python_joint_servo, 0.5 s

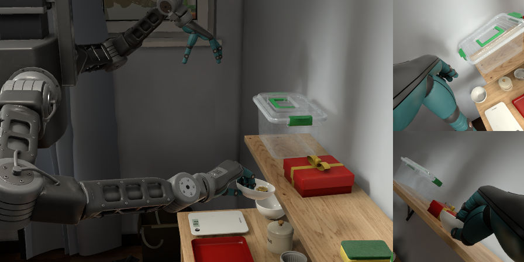R joints -2 79 -19 118 -150 -6 -141, 535 -277 467, 57 41 -71, 58 41 70, 0, tips 16 39 123, 21 55 125, 4 52 125, -12 56 121. L joints 63 64 -30 116 68 -98 36, 509 335 664, 0 0 -100, -100 0 0, 96, tips 15 12 123, 21 -106 124, 4 -106 125, -13 -107 122. Torso joints 622. Base. Camera 304 -1413 1027, 10 94 -33, 99 -11 0
right.servo_j([-0.039, 1.372, -0.329, 2.052, -2.610, -0.101, -2.465])
right.gripper.move(0.000)
right.move_thumb(0.016, 0.039, 0.123)
right.move_index(0.021, 0.055, 0.125)
right.move_middle(0.004, 0.052, 0.125)
right.move_ring(-0.012, 0.056, 0.121)
left.servo_j([1.095, 1.123, -0.521, 2.018, 1.194, -1.715, 0.631])
left.gripper.move(0.096)
left.move_thumb(0.015, 0.012, 0.123)
left.move_index(0.021, -0.106, 0.124)
left.move_middle(0.004, -0.106, 0.125)
left.move_ring(-0.013, -0.107, 0.122)
torso.move(0.622)
base.move(0.000, 0.000, 0.000)

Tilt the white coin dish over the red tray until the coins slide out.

right.servo_j([-0.044, 1.370, -0.324, 2.053, -2.610, -0.100, -2.467])
right.move_thumb(0.015, 0.051, 0.119)
right.move_index(0.020, 0.047, 0.122)
right.move_middle(0.004, 0.051, 0.124)
right.move_ring(-0.012, 0.052, 0.120)
left.servo_j([1.094, 1.124, -0.521, 2.018, 1.195, -1.714, 0.631])
base.move(-0.001, 0.120, 0.002)
